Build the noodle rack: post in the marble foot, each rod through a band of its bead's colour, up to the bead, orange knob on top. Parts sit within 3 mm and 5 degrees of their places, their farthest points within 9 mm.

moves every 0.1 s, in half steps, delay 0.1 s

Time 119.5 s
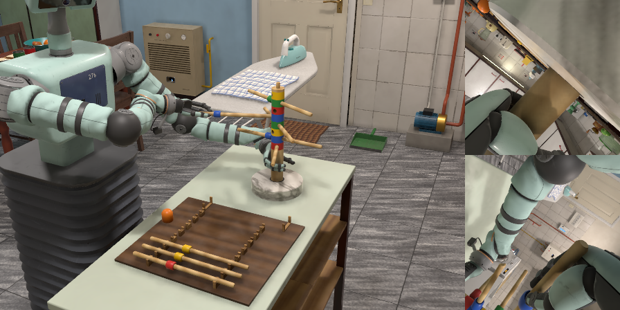C525 R474648642594527480521501598005t513531604i518548606m503549605e425624556 L537688627575500434566500575036t513485604i518436605m504437605e450670684

R527494492t501510497m500496499
R537496490501500502500t501511497
R543496491501500504500
R547496489t502512496e504476501
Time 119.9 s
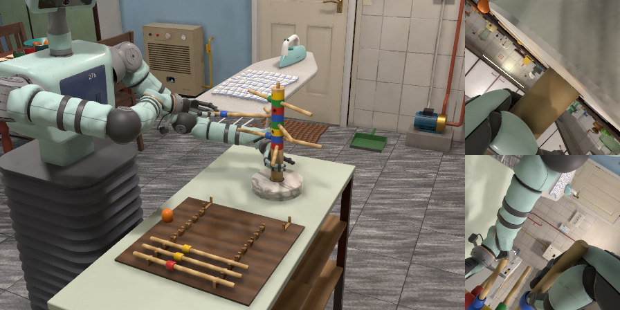C525 R481648641594528480521501598004t512531604i518547605m503548605e426621556 L537688627575500434566500575036t513485604i518436605m504437605e450670684

R547496489i500492497
R547496489501500502500t501509497i500494498m501497499
R547496489t500503499i500498499m500499499
R547496489t500499500i499501500m500501500
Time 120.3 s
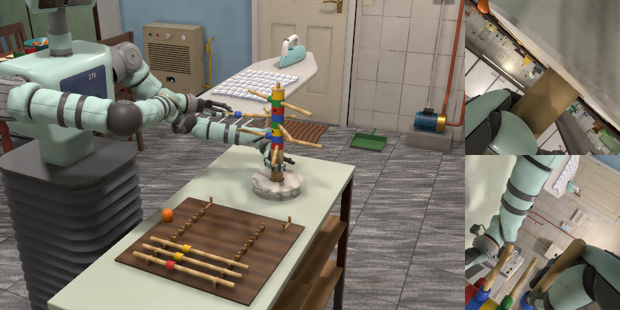C525 R492648639593530480521501598004t513531604i519547606m503549605e426617556 L537688627575500434566500575036t513485604i518436605m504437605e450670684

R548496491t500498500i499501500
R548498491t500498500i499502500m500502500
R547498489t500498500i500502500m500503500
R545496490t500498500i500503500
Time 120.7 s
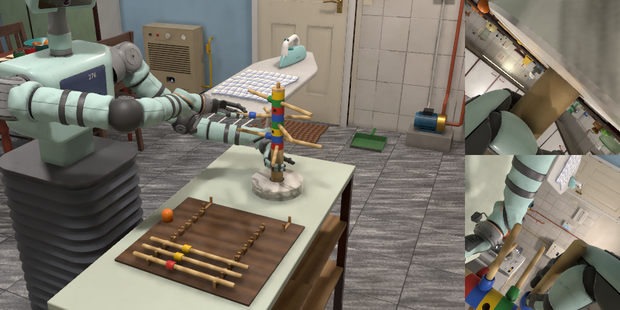C525 R503648637593530480521501598008t512529605i518549606m503550605e427616559 L537688627575500434566500575036t513485604i518436605m504437605e450670684

R541496491m500501500e502488520
R534496494i500501500
R525496494
R519496494
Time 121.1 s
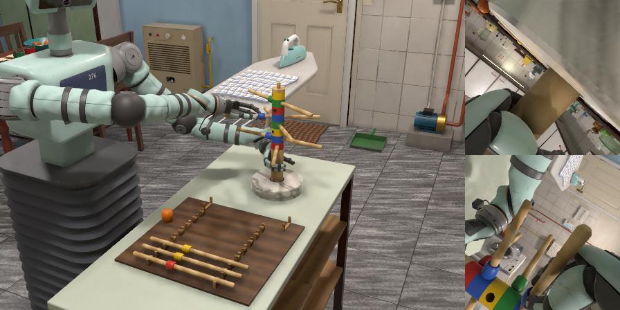C525 R513648636593530480521501598012t512527605i518552606m503552605e428614563 L537688627575500434566500575036t513485604i518436605m504437605e450670684

R511496496
R505496496
R501496497
hold
